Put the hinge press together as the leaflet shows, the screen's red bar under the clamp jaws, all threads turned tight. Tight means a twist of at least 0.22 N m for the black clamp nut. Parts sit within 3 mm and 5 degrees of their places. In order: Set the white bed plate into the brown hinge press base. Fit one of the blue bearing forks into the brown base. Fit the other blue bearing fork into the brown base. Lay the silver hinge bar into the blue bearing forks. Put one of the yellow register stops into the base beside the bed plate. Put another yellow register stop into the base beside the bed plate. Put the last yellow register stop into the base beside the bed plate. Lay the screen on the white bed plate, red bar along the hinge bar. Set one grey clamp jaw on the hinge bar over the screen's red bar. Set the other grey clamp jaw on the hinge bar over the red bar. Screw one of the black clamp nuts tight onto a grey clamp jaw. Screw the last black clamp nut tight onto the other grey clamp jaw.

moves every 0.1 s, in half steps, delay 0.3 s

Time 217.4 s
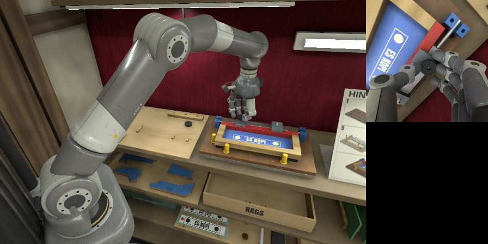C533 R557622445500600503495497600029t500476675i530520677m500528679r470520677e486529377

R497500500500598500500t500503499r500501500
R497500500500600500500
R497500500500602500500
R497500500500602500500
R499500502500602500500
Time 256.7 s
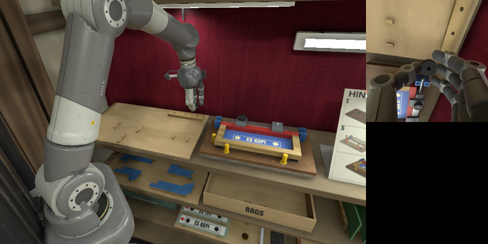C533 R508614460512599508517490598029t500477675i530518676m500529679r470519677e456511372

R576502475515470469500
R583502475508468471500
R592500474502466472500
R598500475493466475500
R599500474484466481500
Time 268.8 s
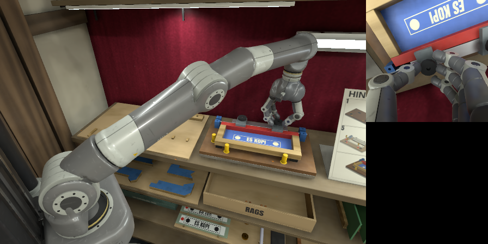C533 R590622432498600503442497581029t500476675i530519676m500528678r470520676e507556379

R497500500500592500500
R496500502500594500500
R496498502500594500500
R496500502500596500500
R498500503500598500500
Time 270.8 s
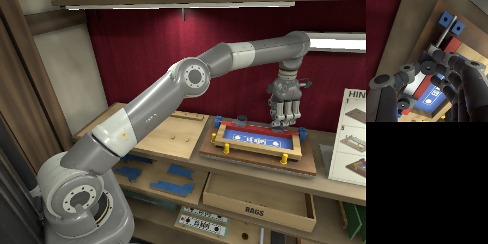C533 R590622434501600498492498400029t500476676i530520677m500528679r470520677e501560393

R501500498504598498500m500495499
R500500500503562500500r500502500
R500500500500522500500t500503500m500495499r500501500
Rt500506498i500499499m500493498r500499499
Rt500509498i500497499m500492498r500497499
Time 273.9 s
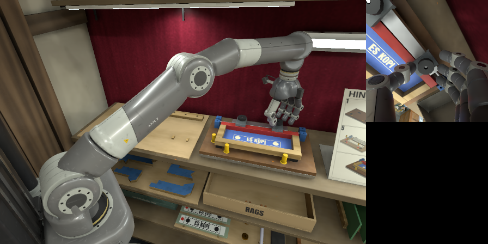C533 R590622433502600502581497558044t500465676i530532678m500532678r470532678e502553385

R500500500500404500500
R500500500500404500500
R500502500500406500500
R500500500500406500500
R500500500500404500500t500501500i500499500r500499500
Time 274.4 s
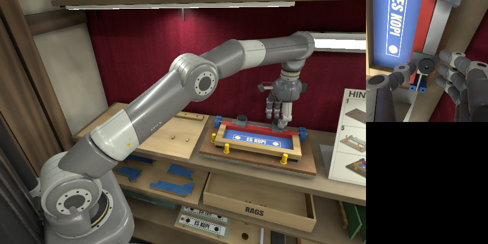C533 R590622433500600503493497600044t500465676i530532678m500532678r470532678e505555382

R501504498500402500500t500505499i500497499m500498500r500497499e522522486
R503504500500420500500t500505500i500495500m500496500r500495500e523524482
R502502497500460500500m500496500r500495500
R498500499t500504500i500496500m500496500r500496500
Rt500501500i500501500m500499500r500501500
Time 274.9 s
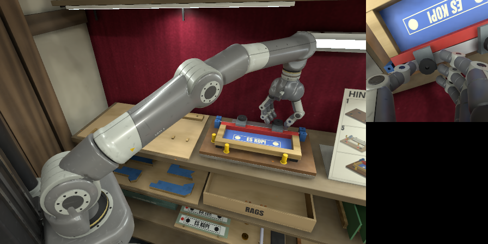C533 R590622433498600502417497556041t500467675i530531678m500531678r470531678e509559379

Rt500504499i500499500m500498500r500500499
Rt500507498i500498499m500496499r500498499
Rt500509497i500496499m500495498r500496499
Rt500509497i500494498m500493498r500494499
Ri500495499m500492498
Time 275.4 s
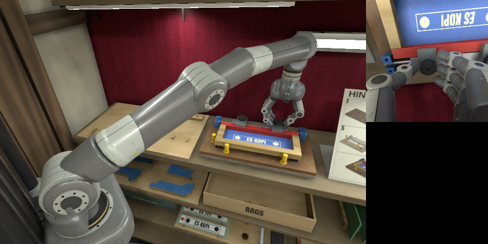C533 R590622433498600502412497547035t500471675i530528678m500530678r470528678e509559378

hold
R500498500500520500500t500508498r500498500
R498500499500560500500m500491498e491488513
R498500499500588500500i500499500e478478521
R498498499500594500500m500490498r500499500
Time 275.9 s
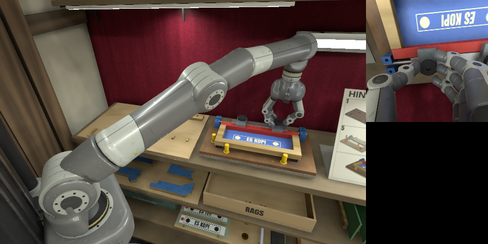C533 R591622433497600502412497547031t500475674i530522676m500529678r470522676e509559378

R498498499500592500500
R497498498500594500500t500508498r500499500
R497498500500596500500i500499500
R497500500500594500500t500508498m500489498r500499500
R496498502500594500500
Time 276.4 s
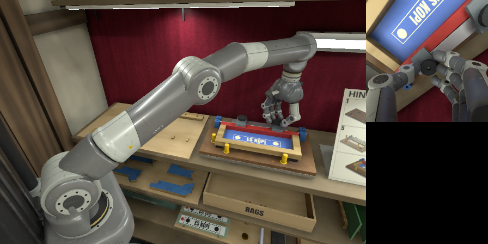C533 R590622433499600503468497595031t500475674i530521676m500530678r470521676e506555381

R496498502500596500500
R496500502500596500500
R496500502500596500500
R499500502500598500500
R499500502500600500500
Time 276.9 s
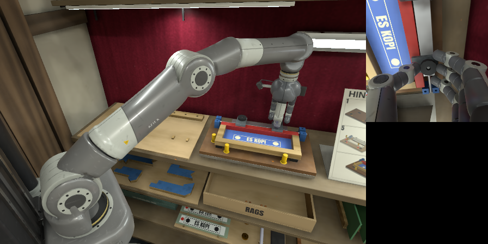C533 R589622433501600503556497583031t500475675i530520676m500529679r470520676e502551383

R499500502500600500500
R500500503499600502500
R500500503499602502500
R502500501500604500500
R500500500500606500500
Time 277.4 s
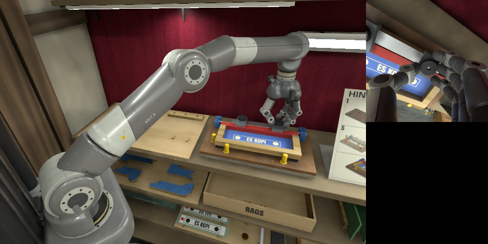C533 R589622433503600501600497503031t500476675i530520676m500530679r470520676e499551387

R502500501500606500500
R502498501500604500500
R503500500500604500500
R501500498501602498500
R501498498502600497500
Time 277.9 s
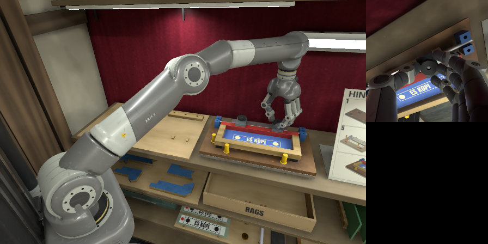C533 R589622434502600498556497417031t500475675i530520676m500530679r470520676e500556392

R501498498504600498500
R501500498503600500500
R500498497503600500500
R500498497503596500500
R498498499503562500500
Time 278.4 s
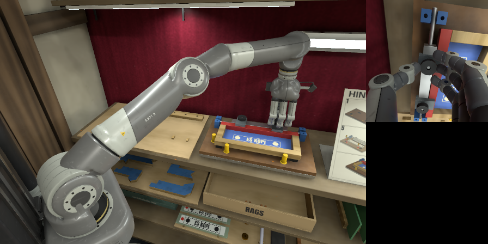C533 R590622434501600498462499407031t500475675i530520676m500529679r470520676e500559394

hold
hold
R500500500500500500500t500508498
Ri500500501
hold
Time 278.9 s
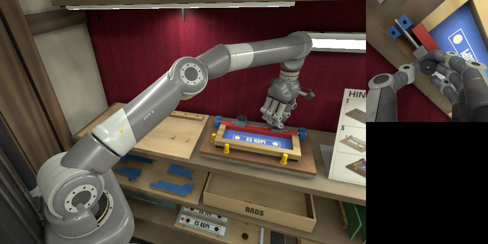C533 R590622434500600500413500450031t500475675i530520676m500529679r470520676e499560395

Rt500506498m500492498
Rt500502499i500500499m500497499
Rt500499500i500500499m500501500
R498500499t500498500i500502499m500502500r500502500
R498500496500494500500t500497500i500504500m500503500r500504500
R499498494499462502500t500496500i500505500m500504500r500505500
R500496497497424500500t500493500i500508501m500505500r500509501
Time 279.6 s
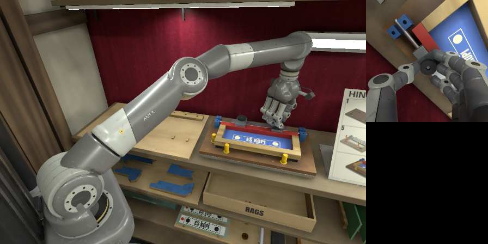C533 R590622433500600500413500450033t500473676i530520676m500530679r470520676e499560395

R501496498497404500500i500508501m500501499r500508501
R500496500497400500500i500507501r500507501
R501500498499400502500i500505501
R501500498499402502500m500499500r500503501
R500498500500400500500
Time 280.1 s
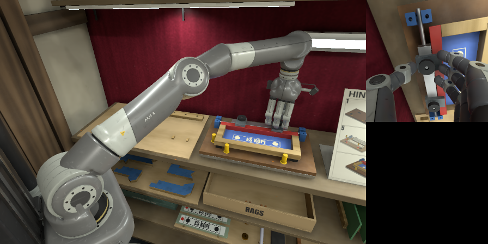C533 R590622433500600498456498410045t500466676i530529677m500534678r470529677e500559393

R499500502500398500500
R500500500500396500500
R501500498500396500500
R500498500500396500500
R500498500500396500500
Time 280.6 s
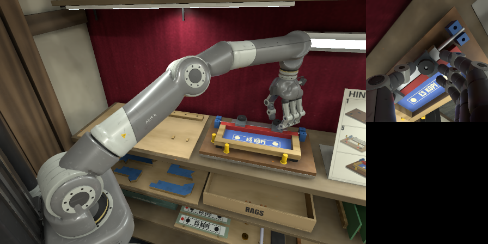C533 R590622433501600498550498413044t500465676i530532678m500533678r470532678e500557391

R500500500500398500500
R500500500500400500500
R500500500500402500500
R500500500500402500500
R500500500500402500500
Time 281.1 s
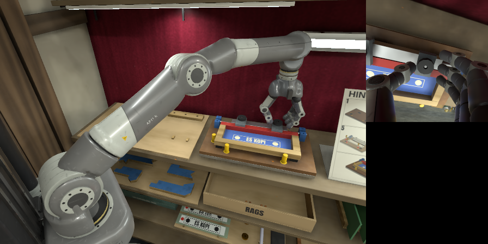C533 R590622433503600500600497505044t500465676i530532678m500533678r470532678e501553387

R500500500500402500500
R500500500500402500500
R500498500500404500500
R498498499500404500500
R498500499500406500500
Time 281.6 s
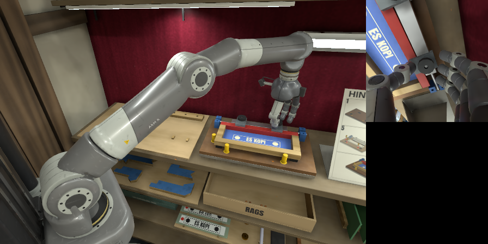C533 R590622433501600502562497579044t500465676i530532678m500533678r470532678e502553384

R500500500500406500500
R500500500500406500500
R500502500500406500500t500502500i500499500m500498500r500498500
R501502498500404500500i500500501m500499500
R501504498500402500500t500501500r500499500e521520488
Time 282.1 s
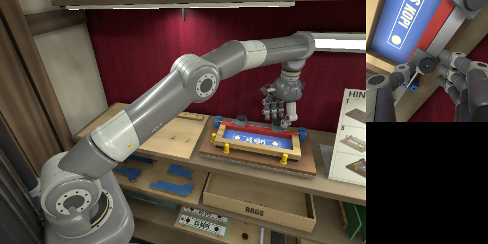C533 R590622433499600503466497594044t500465676i530532678m500533678r470532678e505555381

R501504498500428500500t500505500i500496500m500495500r500495500
R502500497500470500500t500505500i500494500r500495500
Rt500505500m500495500e506506495
Rt500502499i500500499m500500499r500500499
R501500498500500500500t500504498i500499499m500499499r500499499
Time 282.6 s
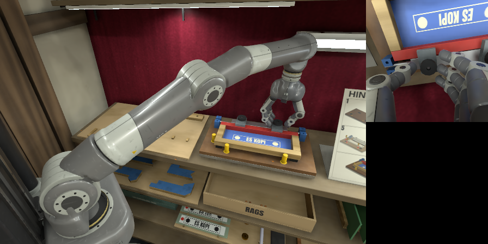C533 R590622433497600502414497551039t500468676i530530678m500530678r470529678e508558379

R500500500t500507498i500498499m500496499r500497499
Rt500505498m500496499r500498499
Rt500505498m500496499
R500500500500526500500t500506499i500496500m500493499r500496500e494496508
R501500498500566500500t500506499e484486516
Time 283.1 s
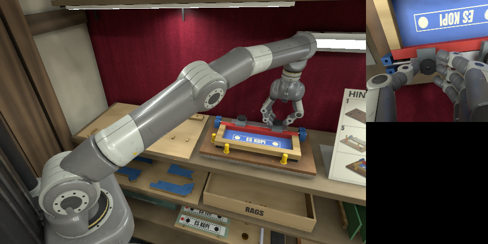C533 R590622433498600502413497550032t500474675i530527677m500529678r470525677e509559378

R500500497500588500500t500506499m500492499
R498498499500592500500i500498499m500492498
R498500499500592500500t500508498i500497499m500490498r500497499
R497500500500592500500i500497499
R497500500500594500500
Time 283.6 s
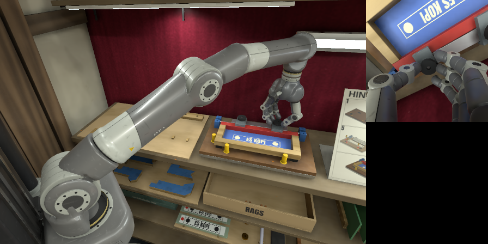C533 R590622432499600503456497590029t500476674i530522677m500529678r470521677e506555380

R496500502500594500500m500489498r500498500
R496500502500594500500m500490497r500499500
R498500503500594500500t500507498
R496500502500594500500t500506499m500491498r500501501
R498500503500596500500t500505499i500501501
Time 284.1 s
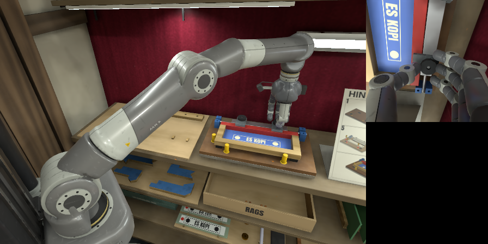C533 R590622432501600503535497594029t500476675i530520676m500528679r470518676e504552381

R498500503500598500500m500492498
R499500504500600500500t500503499i500502501m500493498r500501500
R499500504500600500500t500501499m500494498r500502500
R500500503500600500500t500499500i500502501m500495499r500503501
R500500503500602500500
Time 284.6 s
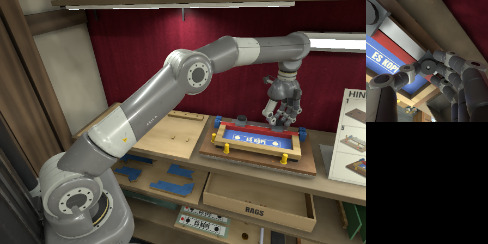C533 R589622433502600501596498528029t500476675i530521677m500528679r470519677e501551385

R500500503500604500500t500502499i500501500m500493498r500501500
R500500503500604500500t500505499i500499499r500499499
R502500501500604500500
R502500501500604500500t500506499m500492498r500498500
R502500501500602500500i500499500
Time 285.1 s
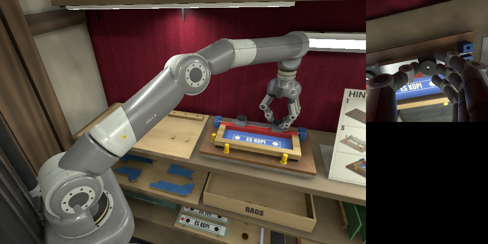C533 R589622434502600498576498435030t500475675i530522678m500528679r470522678e500554389

R500500500501600498500r500499500
R501500498501600498500t500503499m500493498
R501500498501600498500t500502499i500501500r500501500
R501500498501600498500t500501500i500502501m500494499r500502501
R501500498503600500500
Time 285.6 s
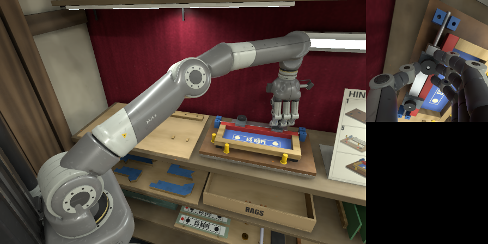C533 R590622434500600498478498402029t500476675i530521677m500528679r470520677e501559392

R501500498503592500500t500501500
R501500498501556498500m500495499r500501500e492500511
R500500500501518498500i500501500
R500500500500502500500t500501500r500501500
Rm500496499
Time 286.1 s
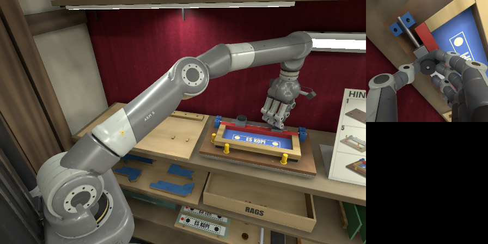C533 R590622434500600500414500449030t500474676i530522678m500528679r470521678e499559395

hold
Rt500501500m500497499
Rt500501500m500499500
Rt500499500i500501500m500501500r500501500
R498500499t500498500i500502500m500502500r500502500
R500500497499494502500t500496500i500504500m500503500r500504500
R500498497499458502500t500495500i500505500m500505500r500505500
R500498497497418500500t500492500i500507500r500509500
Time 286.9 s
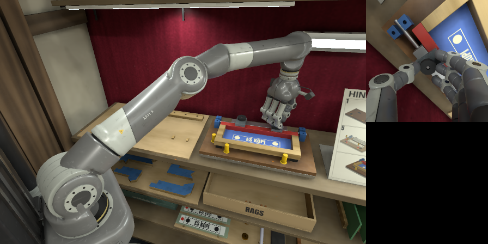C533 R590622434500600500413500450031t500474676i530523678m500528679r470522678e499560395

R498496499497400500500t500494500i500506500m500502499r500507500
R500498500499398502500
R503500500499400502500
R503500500499400502500
R499500502500398500500
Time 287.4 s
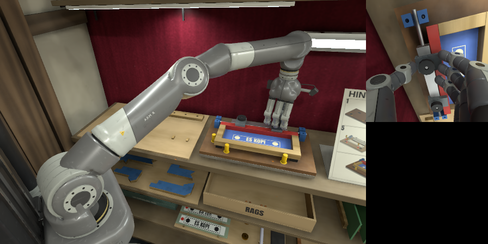C533 R590622433500600498450498413043t500466676i530531678m500533679r470531678e500559393

R500500500500398500500
R498498499500400500500
R500500500500400500500
R500500500500400500500
R500500500500400500500
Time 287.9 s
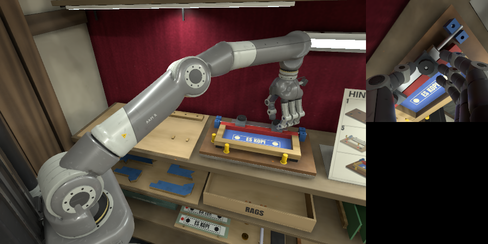C533 R590622433501600498553498415045t500465676i530533678m500533678r470532678e500556390

R501500498500400500500
R500498500500400500500
R500498500500398500500
R500500500500398500500
R500500500500402500500
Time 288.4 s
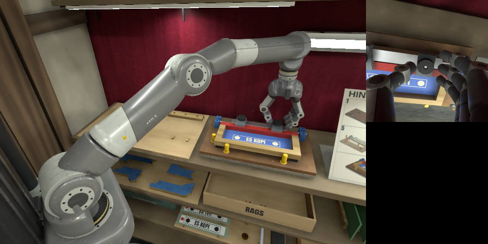C533 R590622433503600500599497486045t500465676i530533678m500533678r470532678e501554388

R500500500500404500500
R500500500500404500500
R498500499500404500500
R498500499500404500500
R500498500500404500500
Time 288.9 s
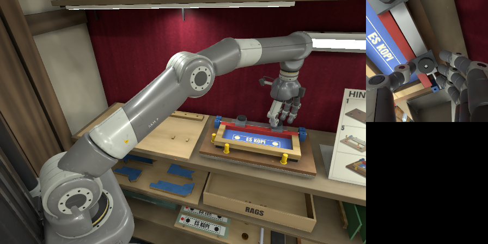C533 R590622433502600502568497573045t500465676i530533678m500533678r470532678e502553384

R501500498500406500500
R500500500500408500500
R499500502500408500500
R500500500500408500500
R501502498500408500500t500502499i500499500m500499500r500499500
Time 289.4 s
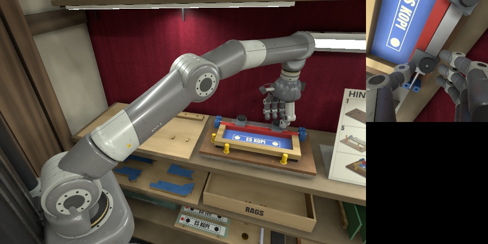C533 R590622433500600503482497598045t500465676i530533678m500533678r470532678e505554381

R501504498500404500500t500506498i500498499m500497499r500498499e521522488
R502504501500416500500t500506500i500495500m500495500r500495500e523526482
R504502498500456500500m500495500
Rt500503501i500496501r500496501
Rt500501500i500501500m500499500r500501500
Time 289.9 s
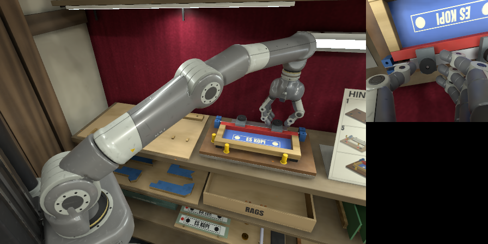C533 R590622433497600502408497540041t500468675i530531678m500531678r470531678e509560378

R500500500500500500500t500504498i500499499m500498499r500499499
Rt500507498i500497499m500496499r500497499
R500498500t500506498i500497499m500497499r500497499
Rt500507498i500496499m500495499r500496499
R500500500500516500500
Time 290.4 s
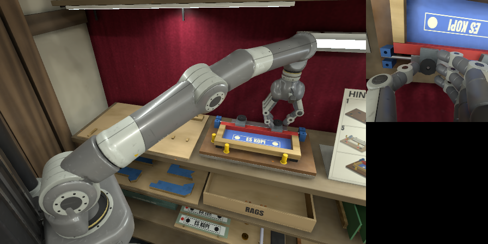C533 R590622433497600501404497528033t500473675i530528678m500529678r470528678e510560378

R500500497500556500500t500508498i500496500m500492499r500496500e491484509
R500500497500588500500i500497500m500492498r500497500e482476519
R498500499500596500500i500497500m500491498r500497500e477478523
R498498499500594500500t500508498i500497500m500490498r500497500
R498498499500594500500
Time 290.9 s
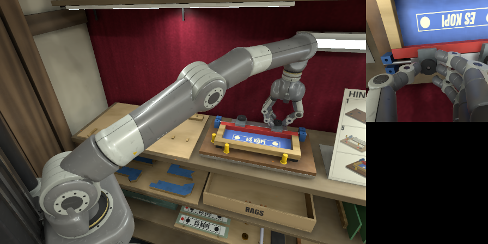C533 R590622433497600502416497554029t500476674i530523677m500529678r470523677e509559379

R498498499500592500500
R497500500500594500500m500489498
R499500502500596500500t500506498m500491498
R499500502500596500500t500504499i500501500m500492498r500501500
R499500502500596500500t500503500i500502501r500502501e485492519
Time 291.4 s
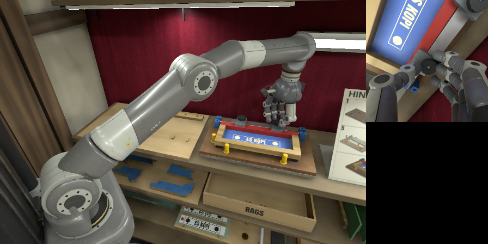C533 R590622433499600503491497600029t500477675i530520677m500529679r470519677e504554382

R497500500500596500500t500501500i500503501m500494499r500503501
R499500502500596500500
R499500502500598500500t500501500i500502500r500502500
R499500502500600500500m500495499
R499500502500600500500t500501500i500502500
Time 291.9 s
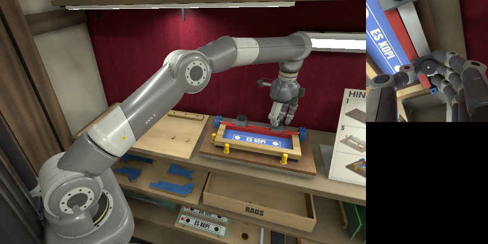C533 R589622433502600502580497559030t500475676i530522678m500528679r470522678e499551387

R500500500500600500500i500501500r500501500
R502500501500598500500t500502499
R502500501500568500500t500503499i500499500m500494498
Rt500504499r500499500
R500500500500504500500t500506499i500498500
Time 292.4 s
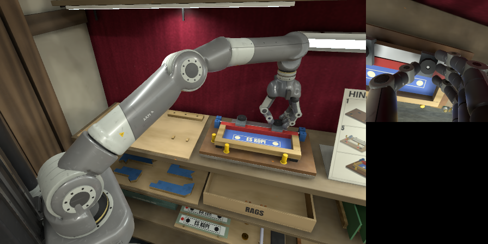C533 R589622434503600500597497477030t500474676i530524678m500528679r470523678e498553391

Rm500494499r500498500
Rm500495499
Rt500502499i500501500m500498499r500500499
Rt500499500m500500499r500502500
Rt500497500i500503500m500502500r500503500
Rt500496500i500504500m500503500r500505501
Rt500495500i500505500m500504500r500505500
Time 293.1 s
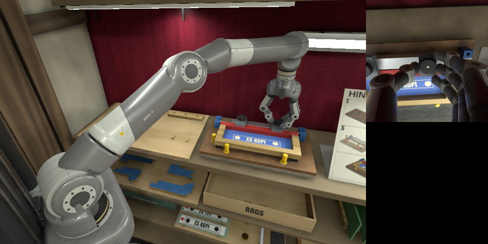C533 R589622434503600499590497458030t500475676i530522678m500528679r470521677e498554392

Rm500502500r500504500
R500500500i500503500m500499500r500503500
Rt500498500i500503501m500499500r500503501
R502500501t500496500i500505501m500501500r500505501
R505500503500496500500i500504500
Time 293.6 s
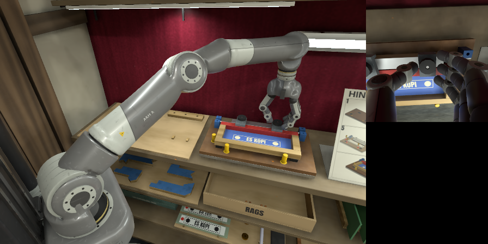C533 R589622433503600499590497458039t500469676i530528678m500531679r470528678e498554392

R505498503500468500500r500503500
R502496501500432500500
R501496498500412500500
R501498498500408500500
R501500498500408500500
R498500499500408500500
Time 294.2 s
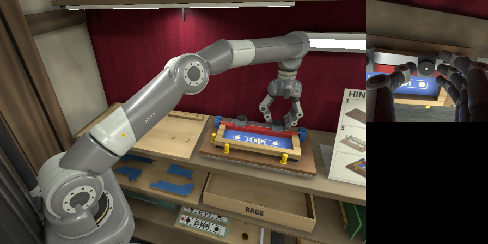C533 R590622434503600500598497483044t500465676i530532678m500532679r470532678e499555391

R500500500500408500500
R500500500500410500500
R500500500500410500500
R500500500500408500500t500502500i500498501m500498500r500498500
R498502499500408500500t500504499i500499500m500498499
